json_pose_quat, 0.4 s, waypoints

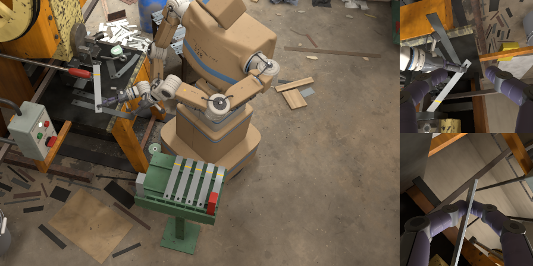R 548 -286 56, 91 -38 -14, 38 68 62, 0, tips 0 -5 145, 0 7 146. L 482 -62 191, 23 -54 -81, 94 35 4, 45, tips 0 31 146, 0 -31 146. Base. Camera 1111 885 1655, -42 -37 -83, -71 70 5
{"right": {"position": [0.548, -0.286, 0.056], "rotation": [0.649, 0.388, 0.648, 0.093], "gripper": 0.000, "thumb": [0.000, -0.005, 0.145], "index": [0.000, 0.007, 0.146]}, "left": {"position": [0.482, -0.062, 0.191], "rotation": [0.262, 0.549, 0.777, -0.161], "gripper": 0.045, "thumb": [0.000, 0.031, 0.146], "index": [0.000, -0.031, 0.146]}, "base": [0.000, 0.000, 0.000]}

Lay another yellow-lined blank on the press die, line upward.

{"right": {"position": [0.534, -0.343, 0.055], "rotation": [0.660, 0.548, 0.492, 0.150], "thumb": [0.000, 0.021, 0.128], "index": [0.000, -0.032, 0.117]}, "left": {"position": [0.460, -0.065, 0.176], "rotation": [0.207, 0.656, 0.714, -0.127], "gripper": 0.046}}
